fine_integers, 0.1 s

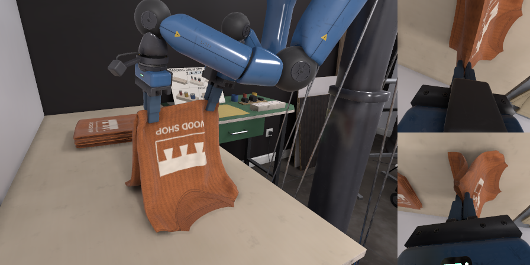R 397 29 1048, 29 -6 -95, -45 87 -19, 8. L 562 115 1049, 9 -17 -98, -45 87 -19, 8. Base. Camera 528 685 1214, -14 -93 -35, -99 15 0
39721,2870,104818,-7065,27753,-1924,752,56227,11469,104852,-7322,29941,-2934,768,0,0,0

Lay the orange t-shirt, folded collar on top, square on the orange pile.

40399,2687,105792,-7676,27332,-2345,411,56513,11936,105793,-7932,29605,-3530,355,-6,4,3
